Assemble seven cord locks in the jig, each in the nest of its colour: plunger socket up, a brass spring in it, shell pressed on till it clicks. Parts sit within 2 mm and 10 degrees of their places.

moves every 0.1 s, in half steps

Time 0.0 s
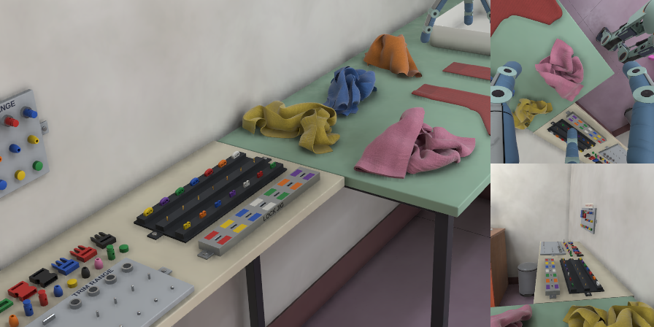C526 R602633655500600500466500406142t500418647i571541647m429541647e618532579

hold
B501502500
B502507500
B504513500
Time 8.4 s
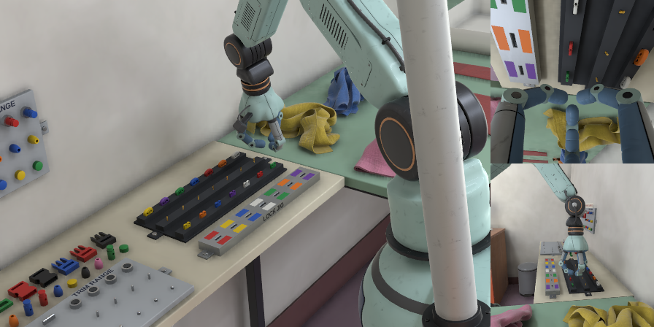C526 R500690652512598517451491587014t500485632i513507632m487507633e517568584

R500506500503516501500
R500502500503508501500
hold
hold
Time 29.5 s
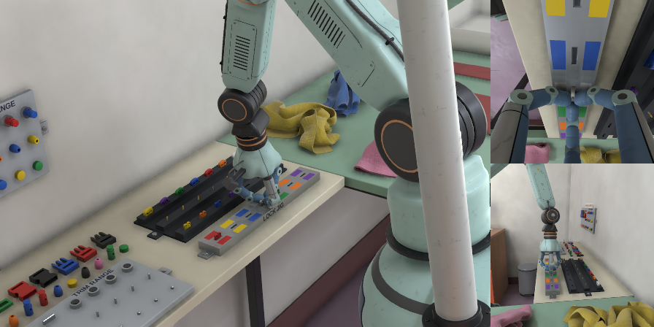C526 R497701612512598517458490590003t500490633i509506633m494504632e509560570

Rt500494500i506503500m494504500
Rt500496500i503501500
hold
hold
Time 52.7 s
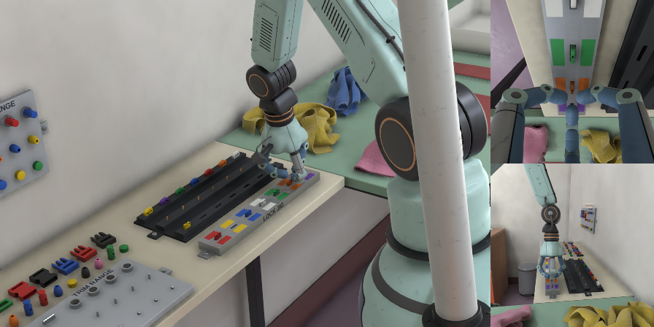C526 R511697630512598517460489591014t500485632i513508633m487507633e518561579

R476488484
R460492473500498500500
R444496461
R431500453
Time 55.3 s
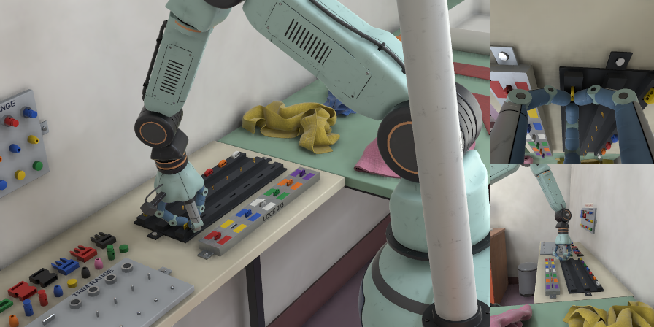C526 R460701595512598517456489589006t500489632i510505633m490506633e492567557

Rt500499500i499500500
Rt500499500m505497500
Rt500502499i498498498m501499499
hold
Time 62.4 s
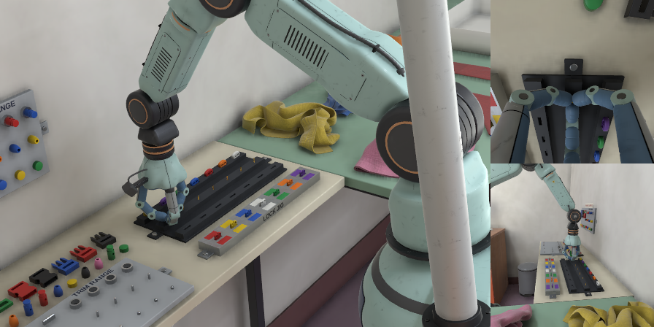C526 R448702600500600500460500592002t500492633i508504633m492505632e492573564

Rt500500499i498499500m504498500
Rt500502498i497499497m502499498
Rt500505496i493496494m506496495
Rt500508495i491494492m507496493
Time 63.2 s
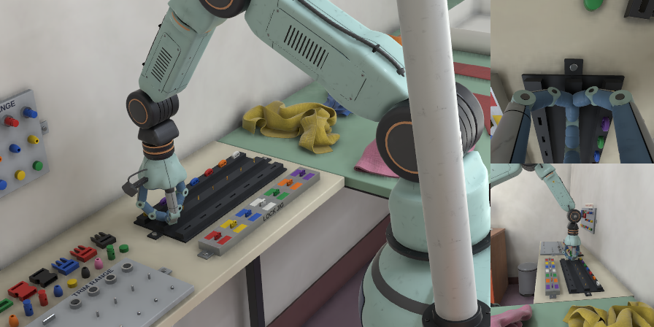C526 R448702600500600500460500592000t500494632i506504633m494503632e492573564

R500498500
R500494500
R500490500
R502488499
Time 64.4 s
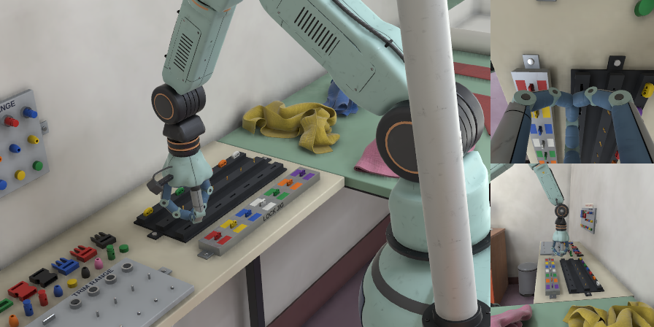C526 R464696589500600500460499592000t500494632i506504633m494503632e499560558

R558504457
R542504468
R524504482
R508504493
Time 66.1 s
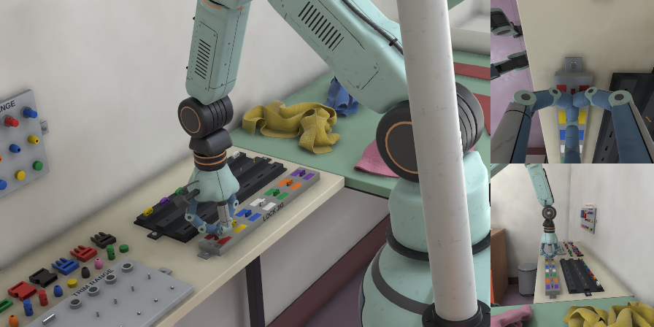C526 R474699581500600500460500592000t500494632i506504633m494503632e501557557

Rt500504497i493496494m506497496
Rt500502499i497499498m502499499
Rt500499500i501500500m499500500
Rt500497500i503501500m497502500
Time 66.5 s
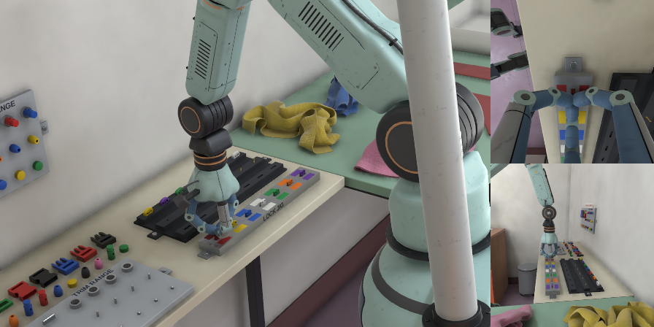C526 R474699581500600500460500592000t500493633i507505633m493504632e501557557

Rt500495500i504502500m496503500
Rt500493500i505503500m494504500
Ri504502500m496502501
Rt500497500
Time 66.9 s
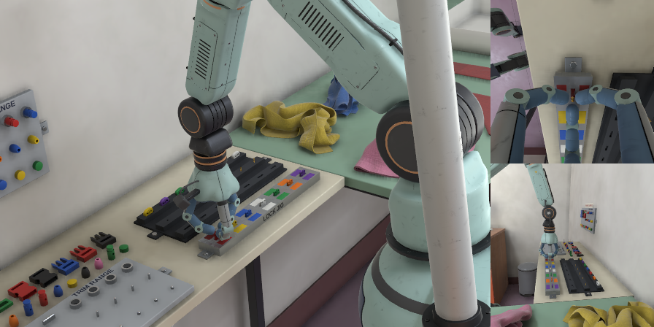C526 R474699581500600500460500592012t500486633i512507633m488507632e501557557

Ri501500500
hold
hold
R500496500
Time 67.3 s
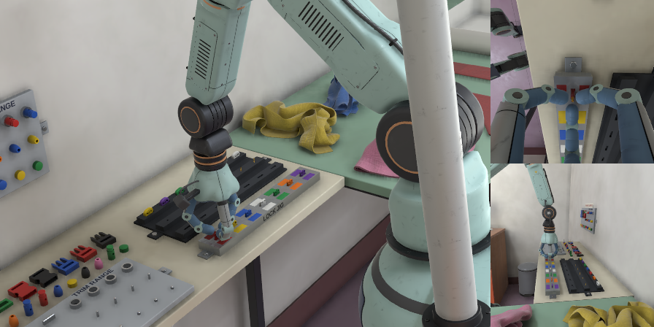C526 R474699581500600500460500592013t500486633i512507633m488507633e501557557

R500490500
R499484503
R496482508
R488486521
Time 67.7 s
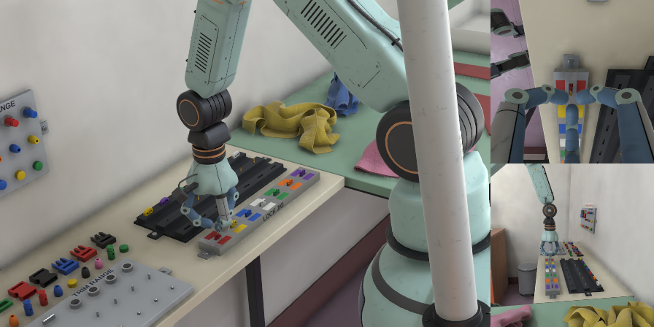C526 R473695582500600500460500592013t500486633i512507633m488507633e502555556

R476492537
R464496558
R454498573
R449502579
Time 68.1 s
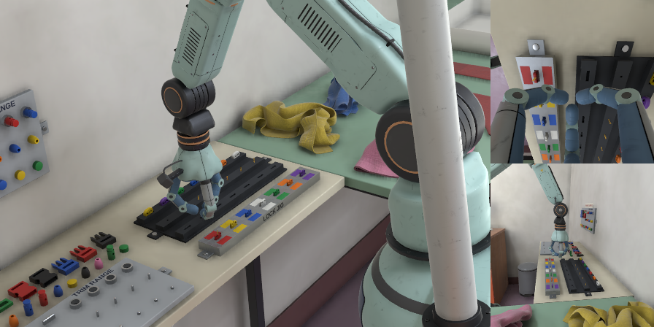C526 R465695596500600500460500592013t500486633i512507633m488507633e501559560

R449506579
R456512568
R468516552
R480520531
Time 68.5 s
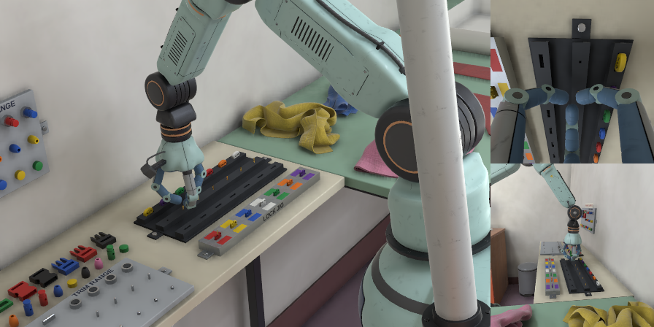C526 R456698609500600500460500592013t500486633i512507633m488507633e497569567

R490522516
R496518508
R499514503
R500510500
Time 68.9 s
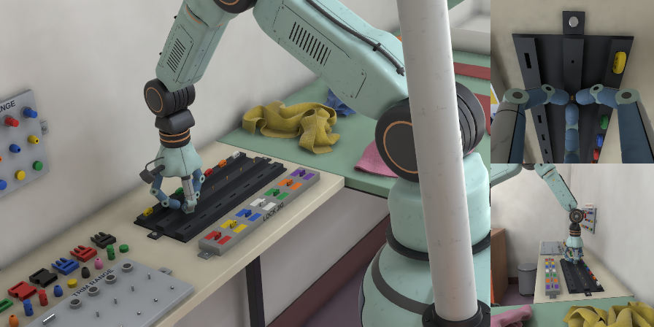C526 R455701610500600500460500592013t500486633i512507633m488507633e496573569

R499506498
hold
hold
R502502499
hold
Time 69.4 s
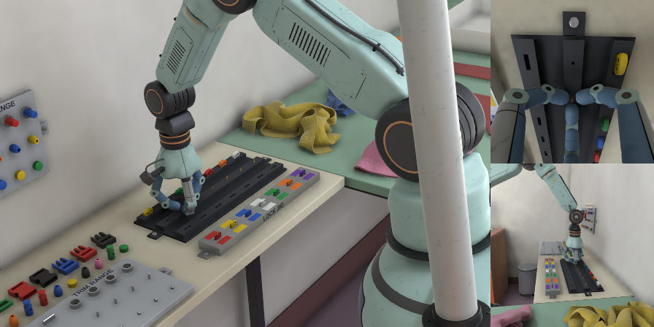C526 R455702610500600500460500592013t500486633i512507633m488507633e496574570

R500500500t500505500i495497500m505498500
hold
Rt500505500m505497500
Rt500505500i495497500m505497500
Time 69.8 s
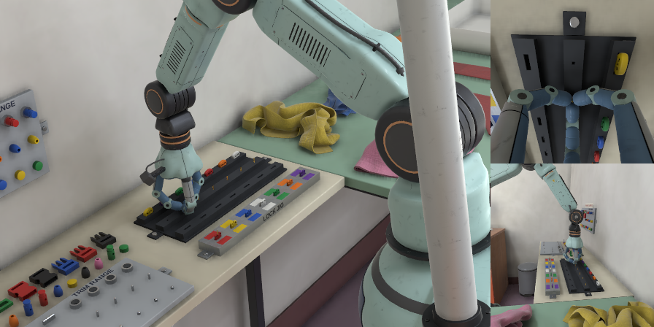C526 R455702610500600500460500592003t500491633i508505633m492505633e496574570

Rt500505500i495497500m505497500
Rt500500499i499499499m501499499
Rt500503497i495497495m505497495
Rt500506494i490494490m510495490
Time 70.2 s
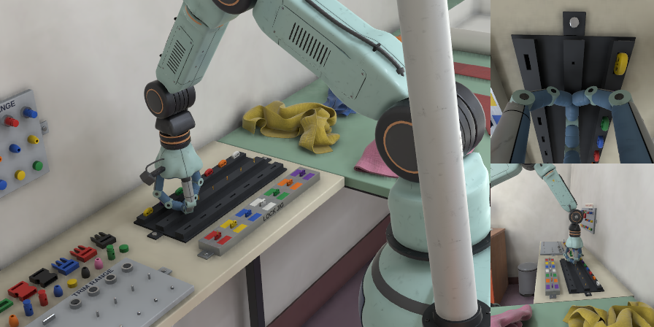C526 R455702610500600500460500592000t500492633i507504633m493503633e496574569

Rt500509493i488493489m512493489
Rt500508494m512495490
R500498500t500508495i487493490m512495491
R500494500
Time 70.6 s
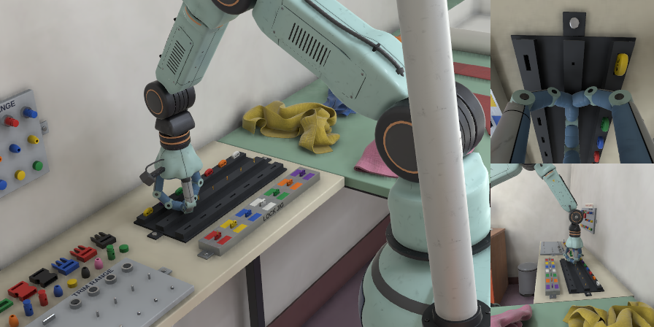C526 R455702610500600500460500592000t500493631i506504632m494503632e496574569

R500490500i488493490
R502488499
R504482499
R505476496
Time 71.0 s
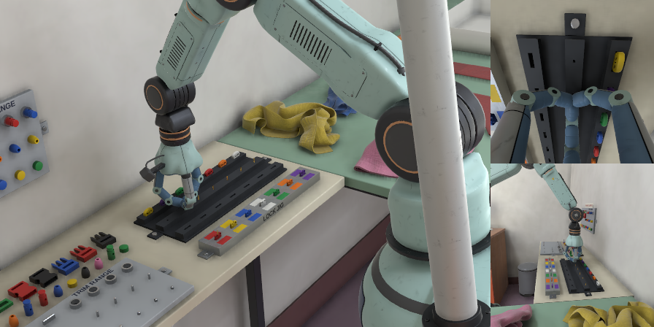C526 R456699610500600500460500592000t500494631i506504632m494503632e497572569

R519480486
R534488475
R553494460
R566498450
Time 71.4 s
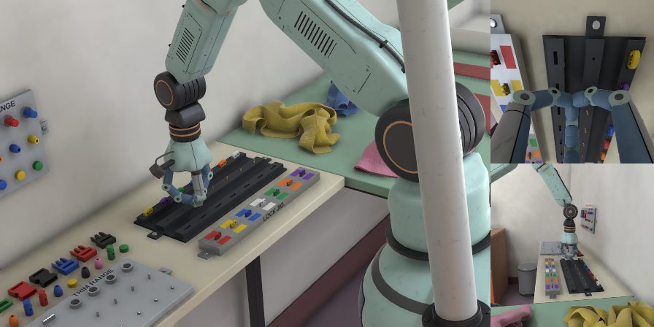C526 R463696605500600500460500592000t500494631i506504632m494503632e500565566

R571500446
R569502447
R557504455
R542506468
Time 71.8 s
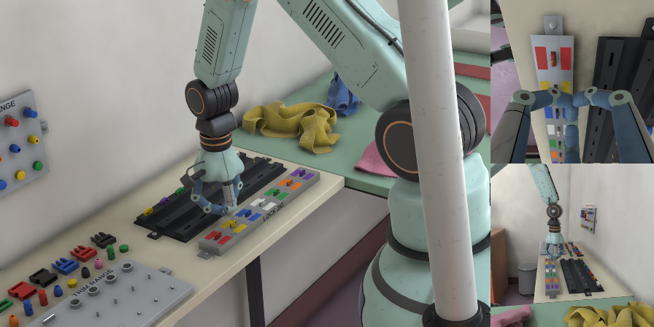C526 R477696593500600501460499592000t500494631i506504632m494503632e505557562

R524504482
R510502493
hold
R500502500
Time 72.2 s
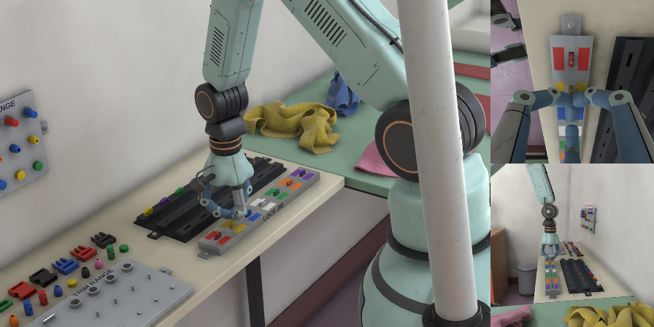C526 R481697591500600500460500592000t500494631i506504632m494503632e506556562

hold
Ri488492489m512496491
hold
R502500499
R504502499
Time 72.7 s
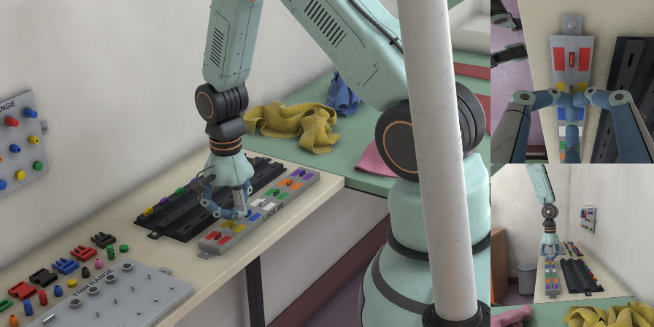C526 R481697591500600500460500592000t500494631i506504632m494503632e506556562

hold
R501504497
R499506498
R500506500
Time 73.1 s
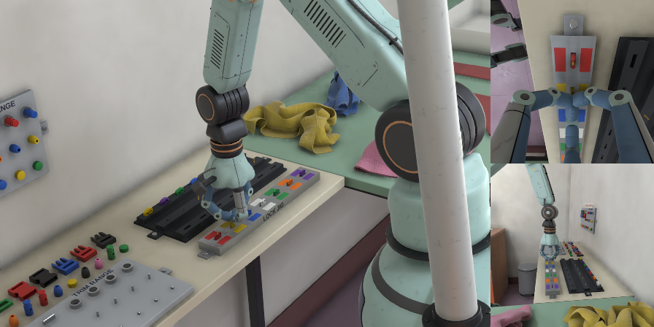C526 R481698591500600500460500592000t500494631i506504632m494503632e505557562

R500506500
hold
R500504500
hold
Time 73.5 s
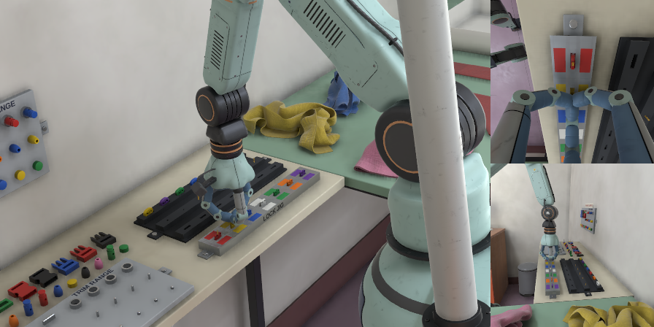C526 R481698591500600500460500592000t500494631i506504632m495503632e505557562

hold
hold
R500500500
R500496500
R502496499
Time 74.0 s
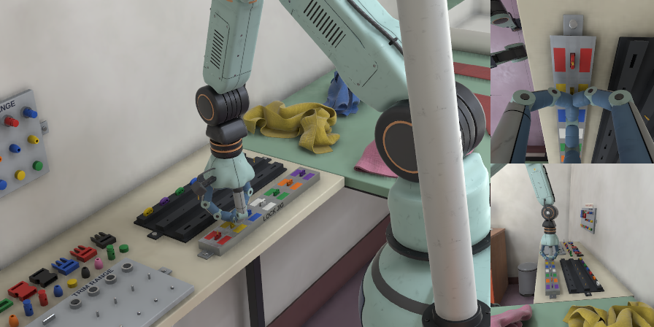C526 R481698591500600500460500592000t500494631i506504632m495503632e505557562

R504496499
hold
R498502501
R498504501
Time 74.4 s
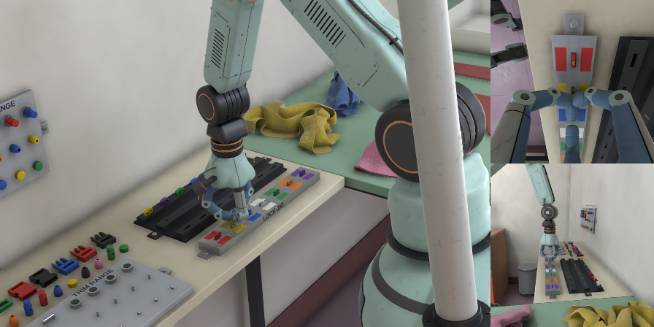C526 R481698591500600500460500592000t500494631i506504632m495503632e505557562

R500504500
R500504500
R500504500
hold
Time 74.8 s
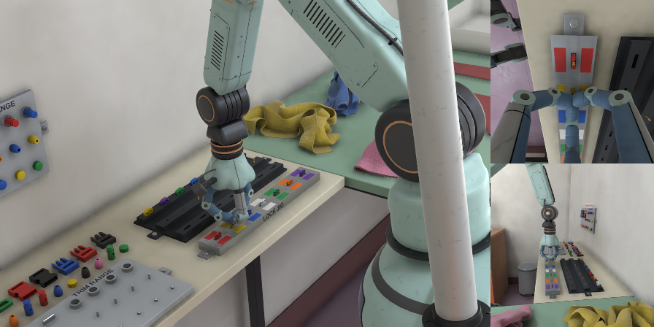C526 R481699591500600500460500592000t500494631i506504632m495503632e505557562

R500502500
hold
hold
Rm513497492
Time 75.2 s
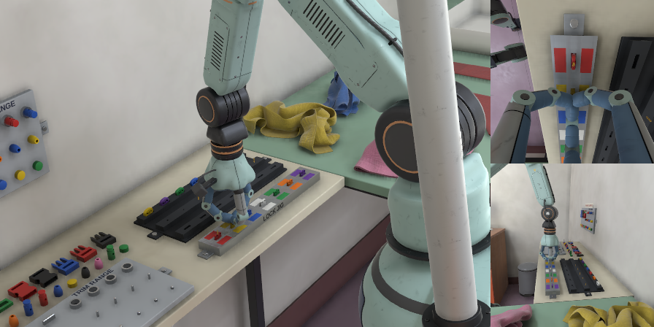C526 R481699591500600500460500592000t500494631i506504632m495503632e505557562

Rt500505497i490494492m510497494
Rt500502499i496498498m503499498
Rt500499500i501500500m499500500
Rt500497500i503502500m497501500
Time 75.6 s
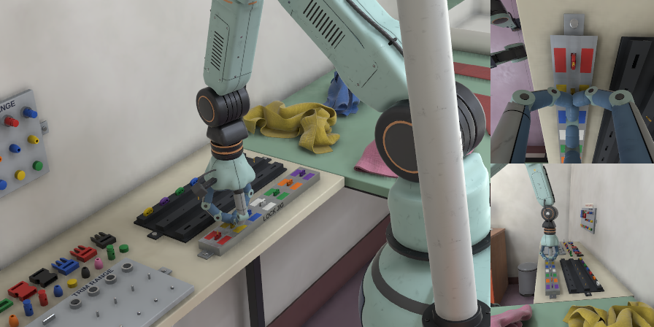C526 R481699591500600500460500592000t500493632i507504633m494504633e505557562

Rt500495499i504502499m496502499
Rt500493500i505503499m494503499
Rt500495501i504502500m495503500
Rm497502501
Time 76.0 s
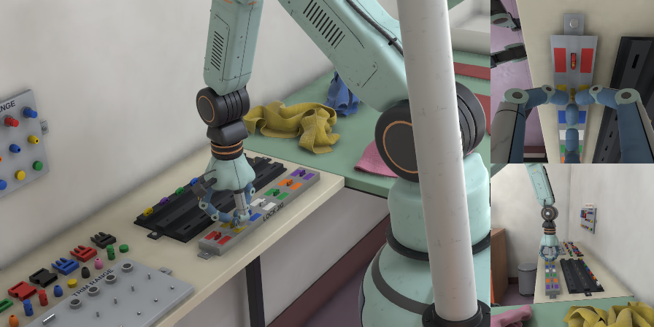C526 R481699591500600500460500592012t500486632i512507632m488507632e505557562

Ri501500501
hold
R500498500
R500494500
R500490500
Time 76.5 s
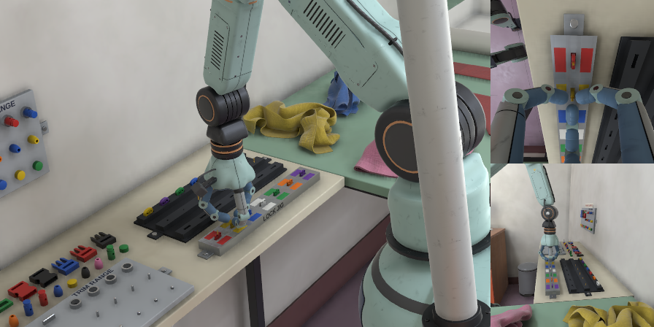C526 R481698591500600500460500592013t500486633i513507633m488507632e505557562

R499486503
R496484508
R488486521
R476490537
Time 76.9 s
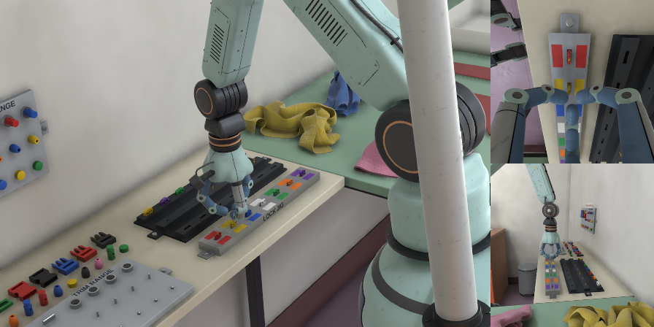C526 R480695593500600500460500592013t500486633i513507633m488507632e506556562

R465496555
R455500571
R448502581
R448504581
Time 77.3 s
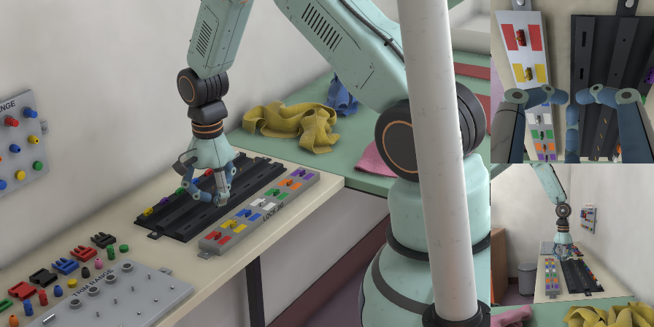C526 R470695607500600500460500592013t500486633i513507633m488507632e504563568

R458510568
R468516552
R479522532
R490524516
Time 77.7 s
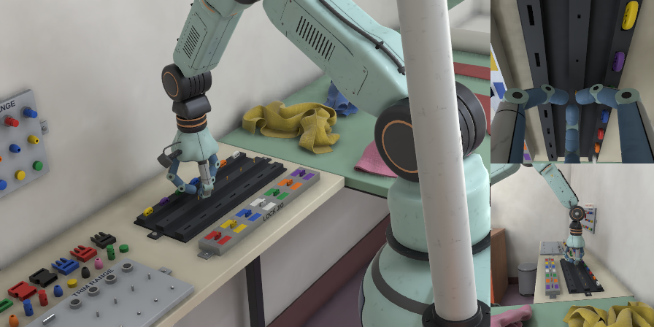C526 R463698619500600500460500592013t500486633i513507633m488507632e500572573

R497520505
R498514501
R500510500
R500506500
